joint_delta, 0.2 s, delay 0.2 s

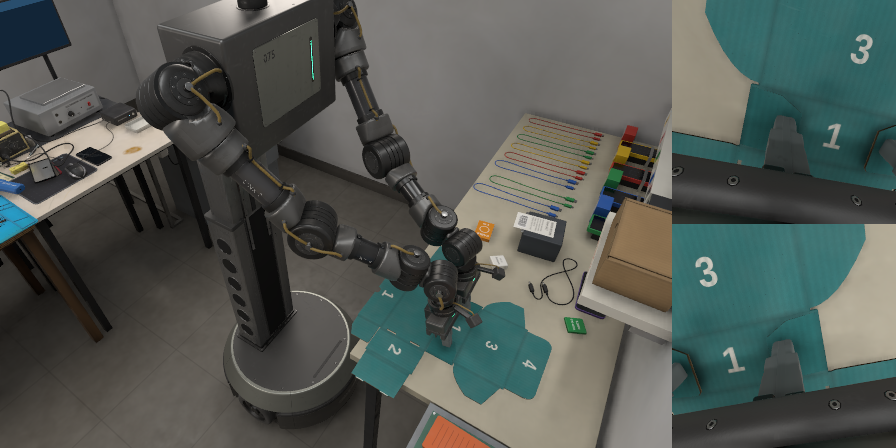R joints 33 -13 -23 39 8 -62 19, 605 -55 24, 22 0 -97, -1 -100 0, 0. L joints 31 -11 -21 42 7 -63 17, 606 70 25, 23 0 -97, 0 -100 0, 0. Torso joints 930. Base. Camera 729 -713 997, -42 61 -68, 84 55 -2

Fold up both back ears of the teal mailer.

R439545498715509347470501 L444541501701505356473501
